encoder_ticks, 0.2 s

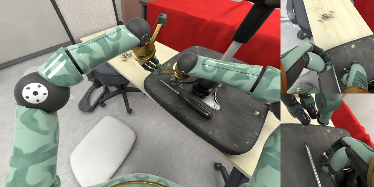R joints 134 23 52 89 91 63 -102, 500 -130 59, 5 -1 -100, 96 -26 5, 5, tips 14 26 91, 15 52 92, 5 36 62. L joints 131 2 68 58 -60 -71 123, 484 -51 142, 14 -72 -68, -55 -63 55, 6, tips 14 -35 104, 18 -55 106, 3 -53 105. Torso joints 307. Camera 132 2 422, 63 2 -78, 4 -100 0
3570,2306,2641,3064,3084,2764,883,5,14,26,91,15,52,92,5,36,62,3541,2067,2826,2713,1371,1238,3443,6,14,-35,104,18,-55,106,3,-53,105,307

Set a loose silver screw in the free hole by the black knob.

3572,2311,2640,3069,3082,2763,882,5,14,26,91,14,51,92,5,36,62,3541,2067,2826,2713,1371,1238,3443,6,14,-35,104,18,-54,106,3,-53,105,307
